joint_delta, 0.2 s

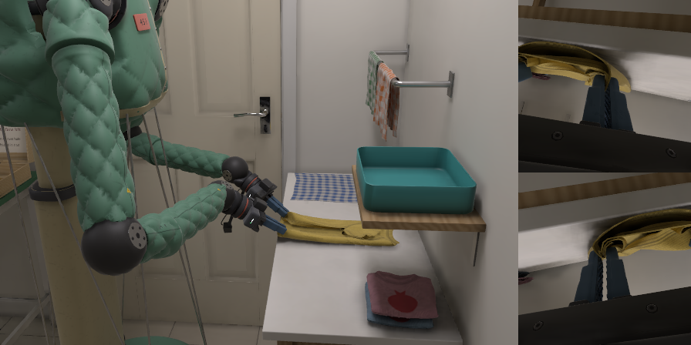R joints 19 37 -81 116 -33 -66 85, 503 -26 819, 81 18 -55, -20 98 2, 7. L joints -23 18 -24 118 -2 -33 12, 504 91 818, 77 -34 -54, 38 92 -3, 3. Torso joints 914. Base. Camera 585 -1347 1477, -10 93 -34, 99 10 -2

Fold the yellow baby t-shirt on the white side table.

R505507495529543479484495 L492509498529515452504498 B500500500
